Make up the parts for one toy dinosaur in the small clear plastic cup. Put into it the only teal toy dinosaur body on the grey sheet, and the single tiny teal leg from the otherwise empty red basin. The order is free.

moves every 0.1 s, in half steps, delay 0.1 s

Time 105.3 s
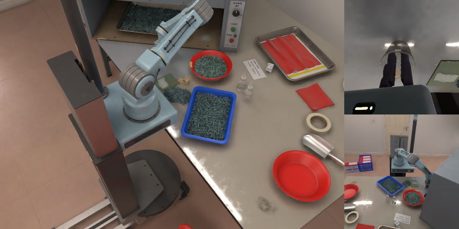C554 R486801574501600504570502429011e526692528

R503438489507490496500
R507444475511482491500
R513464451514478488500e503444466
R517486426515476487500e511458463
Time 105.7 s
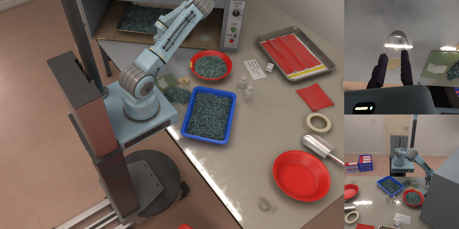C554 R487788570505599510576503436028e525679522

R518506416515478487500e518478467
R517514417515478487500e522494471
R516520419514478488500e530510476
R515520429513480490500
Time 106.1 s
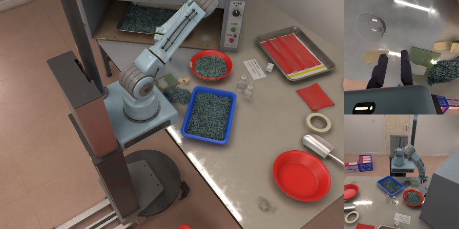C554 R491790552512596523587501450028e531677515

R509516451509486492500
R505510469507492496500
R504506486503496498500
hold
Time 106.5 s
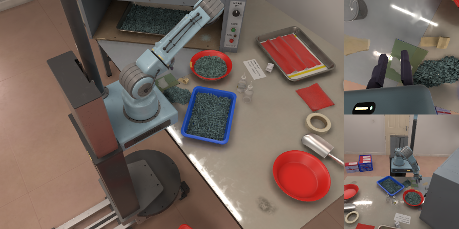C554 R493793543514594531591500458028e535681513

hold
hold
B499500500
B493500500
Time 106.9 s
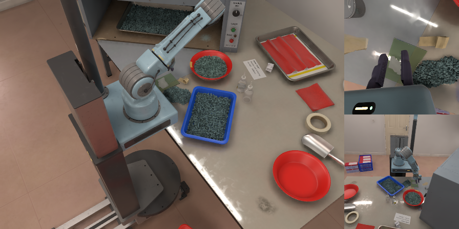C554 R493793543514594531591500458028e535681513

B481500500
R497498499 B467500500
B456500500
B447500500
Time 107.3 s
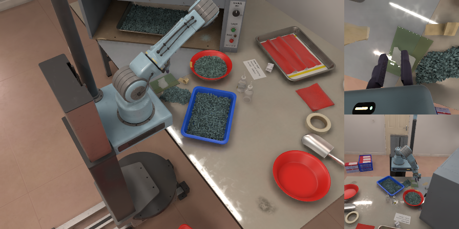C554 R483793536514594531591500458028e524681506

B443500500
B442500500
B444500500
B451500500
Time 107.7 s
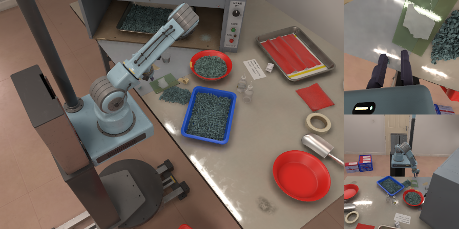C554 R461793522514594531591500458028e503681492

B463501500
B475501500
B489499500
hold
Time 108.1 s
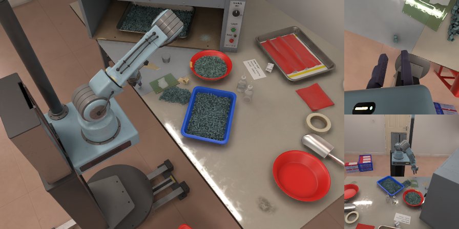C554 R451792515514594531591500458028e493681486

hold
hold
hold
hold
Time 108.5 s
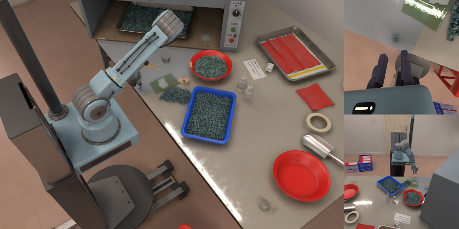C554 R452793516514594531591500458028e493681486

hold
R500508504500508500497
R503518512500516500500
R502530520500522500500
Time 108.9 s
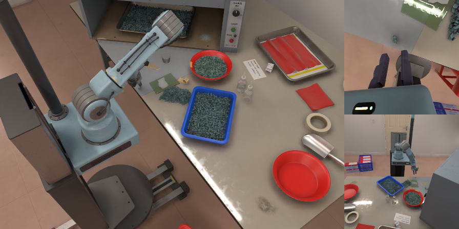C554 R452795517516594530588500453025e493683487

R503536521500528500500
R505540520500526500500
R505540516499518498500
R502534508499510498500
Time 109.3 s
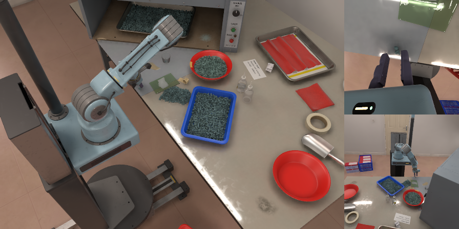C554 R453803521521594527578500438025e493693493

R498526501
R501514497
hold
hold
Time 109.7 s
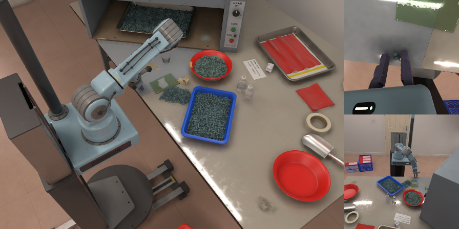C554 R453806521522594526577500437025e493696494

hold
hold
hold
R501500502
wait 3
R500500500500500500482
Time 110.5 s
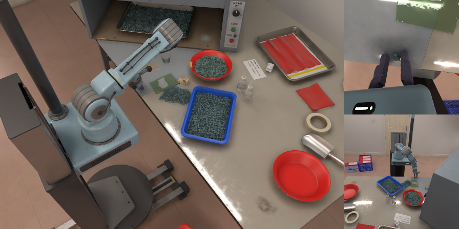C554 R453806522522594526578500437025e493696494

hold
hold
hold
hold
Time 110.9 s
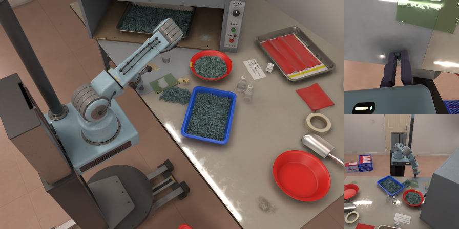C554 R453806522522594526578500437010e493696494

hold
R500494500
R501482502
R505462509501504502500e503468482
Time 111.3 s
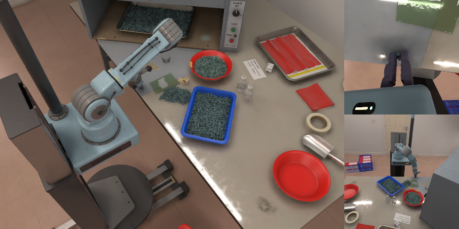C554 R453805522522594526577500437010e492694494

R510440517503508501500
R521430532504510502500
R532432551504514502500
R544448569504516502500e497460479
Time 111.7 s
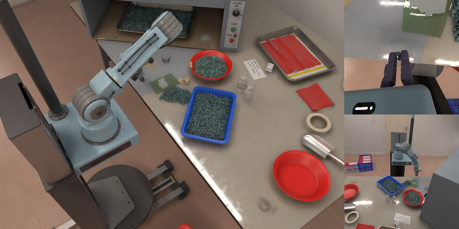C554 R457791528523594527572502431010e492681488

R551466584504514502500e499484491
R556484590502512503500e499502503
R557494592504512502500e498516513
R555500588504514502500e498526517
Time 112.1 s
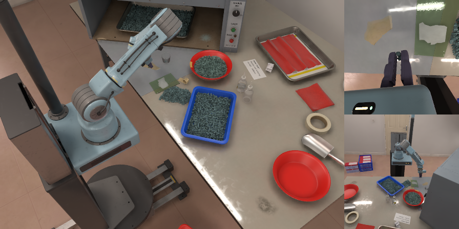C554 R469786548523594526565505424010e492681488

R555502588504514502500e499534522
R553506585504512502500e498538524
R549510578503510501500e496540525
R538512561503508501500e495538524
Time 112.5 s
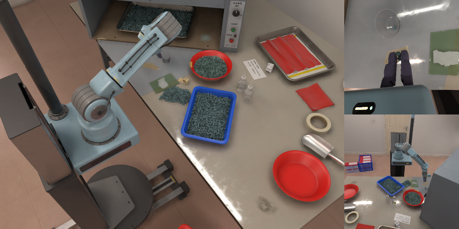C554 R480787566524594526557508418010e491689493

R524510542503506501500e496528516
R514504520e498514508
Re499504503
R501500502
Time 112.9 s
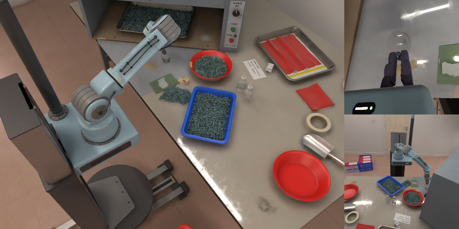C554 R483788572524594526555509417010e490692495

hold
hold
R501504502494500506500
R505510504488502511500
R507514508480502518500
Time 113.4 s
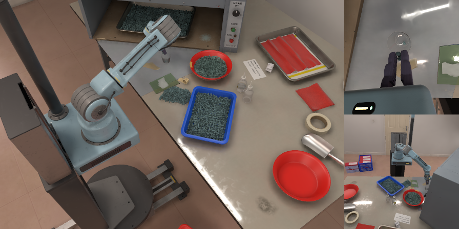C554 R484789572521595523554508416010e491694496

R508518507476502523500
R508522507477502525500
R506528506481500523500
R502534503487500514500
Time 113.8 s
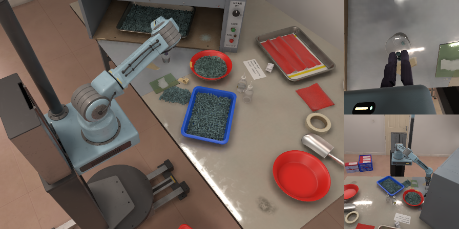C554 R485793573506600507552503415010e491705499

R500540500
R500538500
R502530499e503526501
R500518500
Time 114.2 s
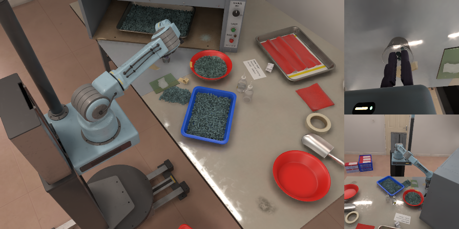C554 R485801574501600503552502415010e490712501

hold
hold
hold
R502500499500500500504
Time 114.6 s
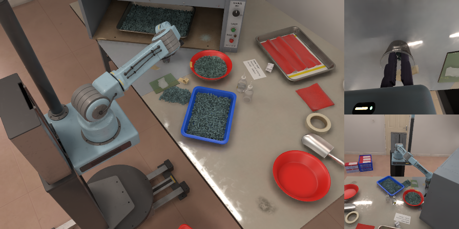C554 R485803574501600503552502415010e490712500

hold
R500498500
R500488500
R500474500
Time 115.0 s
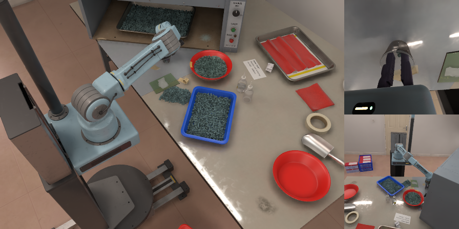C554 R486802574501600503552502415014e490712500

R501452502504500495500
R500434500508500491540
R496424486514498485540e512420468
R494422469520498479540e513404455
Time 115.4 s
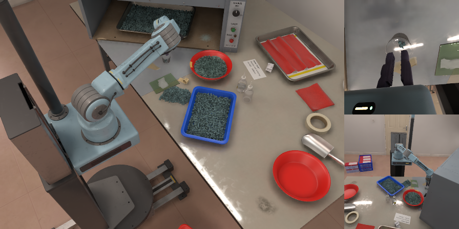C554 R485789573508599510553504415023e491699496

R492428458522498478540e505400453
R491436457520500479536e496408456
R493454467514500485500e494436469
R496470477508500491500
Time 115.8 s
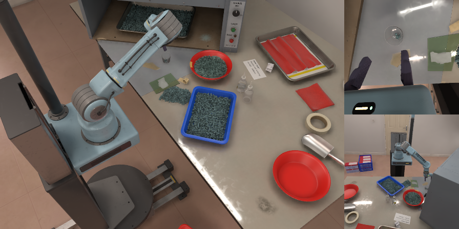C554 R484775564523594525554509417072e492680487

R497490490504500495500
hold
R500500500
hold
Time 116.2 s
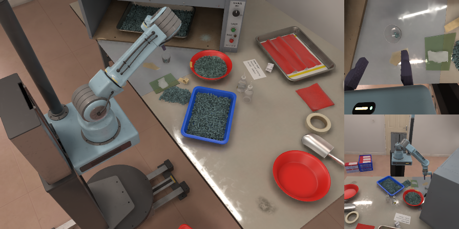C554 R483774563525593526555509417072e491678486

hold
hold
hold
hold
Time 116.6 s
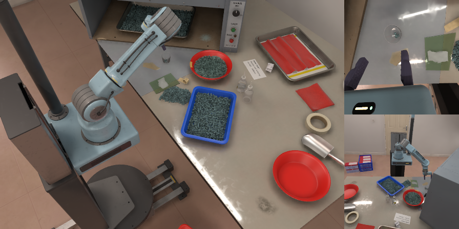C554 R483773563525593526555509417072e491678486

hold
hold
hold
hold
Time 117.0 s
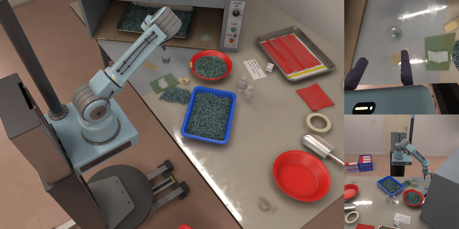C554 R483773563525593526555509417072e491678486

done
